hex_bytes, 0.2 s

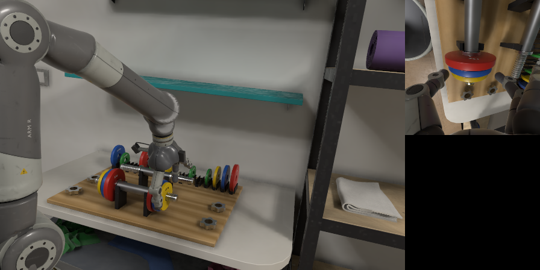R -77 405 882, 9 96 27, 29 -29 91, 105, tips 0 -65 176, 30 125 157, 0 62 178, -30 124 157. Base. Camera 522, 2 24 97, 100 -9 0

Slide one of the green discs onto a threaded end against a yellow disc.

6E59937387517FF7FF5768008008008008008008007B67FA800800800800800800
